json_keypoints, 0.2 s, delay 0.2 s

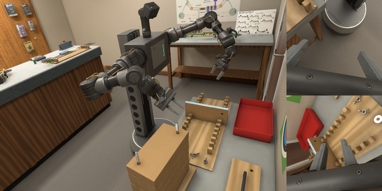R 467 -468 243, 62 28 -74, -38 -71 -59, 30. L 500 216 125, -44 -30 -85, -57 82 0, 110. Base. Camera 761 -1162 785, -51 70 -50, 85 51 -14
{"right": {"points": [393.3, -501.4, 331.8, 476.9, -450.5, 258.1, 458.0, -485.9, 228.9]}, "left": {"points": [552.8, 251.9, 226.5, 463.4, 269.3, 124.9, 536.9, 162.1, 124.9]}, "base": [0.0, 0.0, 0.000]}

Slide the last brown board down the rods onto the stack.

{"right": {"points": [474.2, -388.6, 333.5, 521.8, -339.7, 231.7, 508.2, -384.8, 215.9]}, "left": {"points": [553.1, 252.2, 226.2, 463.6, 269.6, 124.7, 537.2, 162.4, 124.7]}, "base": [0.0, 0.2, 0.000]}
